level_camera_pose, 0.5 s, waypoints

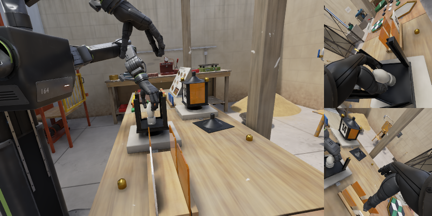R -53 -24 449, 0 100 0, 91 0 41, 81, tips 13 -10 103, 18 89 104, 3 90 105, -11 90 102, -24 88 86. L -71 187 679, -3 100 1, -71 -3 70, 43, tips 13 -12 104, 20 -67 105, 5 -68 105, -8 -33 55, -18 -33 50. Base. Camera 339, -2 28 96, 100 8 0
R487494362500600500591500541081t500500500i500500500m500500500r500500500l500500500 L482547420497600501429497570043t500500500i500500500m500500500r500500500l500500500 B500500500

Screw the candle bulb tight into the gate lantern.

L483546419500600500407500465043r500500499
